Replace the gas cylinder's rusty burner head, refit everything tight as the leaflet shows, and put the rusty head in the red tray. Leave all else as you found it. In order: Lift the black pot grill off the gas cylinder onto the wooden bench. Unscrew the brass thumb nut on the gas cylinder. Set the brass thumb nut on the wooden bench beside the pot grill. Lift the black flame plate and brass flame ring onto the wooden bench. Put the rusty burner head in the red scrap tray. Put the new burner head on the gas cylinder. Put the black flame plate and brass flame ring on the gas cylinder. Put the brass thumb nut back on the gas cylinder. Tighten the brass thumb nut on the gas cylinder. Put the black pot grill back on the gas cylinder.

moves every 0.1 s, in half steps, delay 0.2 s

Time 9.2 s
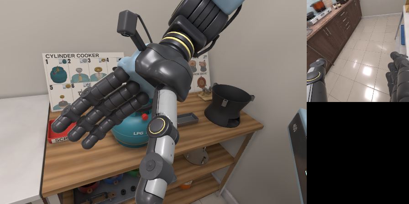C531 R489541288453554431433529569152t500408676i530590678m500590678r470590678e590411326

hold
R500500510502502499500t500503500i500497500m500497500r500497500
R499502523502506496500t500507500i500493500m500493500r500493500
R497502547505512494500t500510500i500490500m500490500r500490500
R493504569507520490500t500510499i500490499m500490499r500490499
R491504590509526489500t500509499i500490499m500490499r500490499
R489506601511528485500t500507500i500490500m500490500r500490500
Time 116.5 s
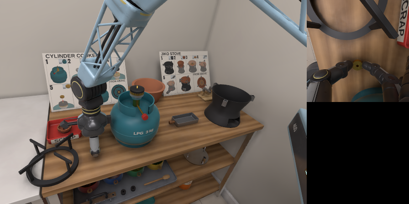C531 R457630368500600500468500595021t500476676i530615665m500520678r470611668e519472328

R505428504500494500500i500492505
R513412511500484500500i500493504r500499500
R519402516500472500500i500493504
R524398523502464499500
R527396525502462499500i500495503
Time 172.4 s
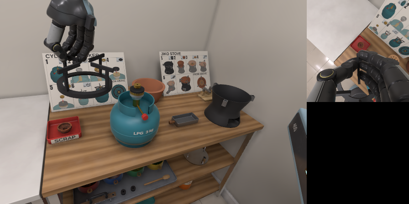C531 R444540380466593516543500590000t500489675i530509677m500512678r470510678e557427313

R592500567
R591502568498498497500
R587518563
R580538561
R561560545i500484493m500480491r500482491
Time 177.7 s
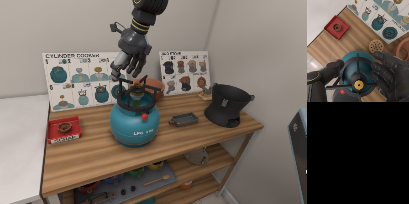C531 R479557404471594516544499590069t500453676i530545678m500545678r470545678e565422327

R551420471
R556430468
R554442469
R543456474
R532470482
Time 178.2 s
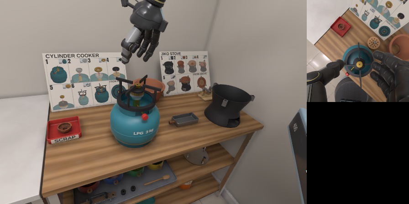C531 R491538397470594516544499590069t500453676i530545678m500545678r470545678e585412320

R519484492
R507494495
hold
hold
hold
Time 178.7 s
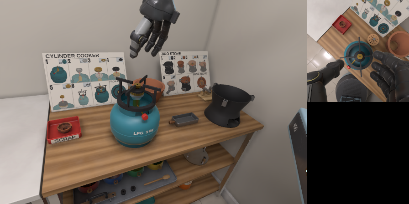C531 R495534394471594516544499590069t500453676i530545678m500545678r470545678e592409319

hold
hold
hold
hold
hold
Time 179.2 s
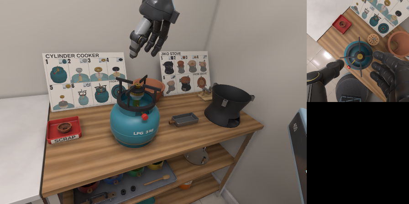C531 R495534394471594516544499590069t500453676i530545678m500545678r470545678e592410319

hold
hold
hold
hold
hold
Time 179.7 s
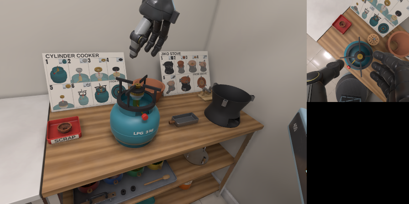C531 R495534394471594516544499590069t500453676i530545678m500545678r470545678e592410319

done
